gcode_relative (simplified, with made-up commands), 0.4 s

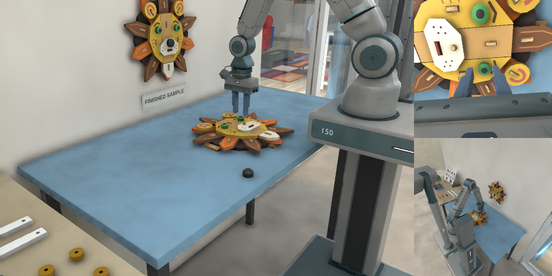R 109 -404 891, 0 0 -100, 0 -100 0, 32. Base. Camera 1110 276 1302, -71 -59 -39, -64 77 -1

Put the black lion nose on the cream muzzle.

G91 G1 X59.8 Y45.9 Z8.2 A0.4 B0.0 C17.3 S45.8
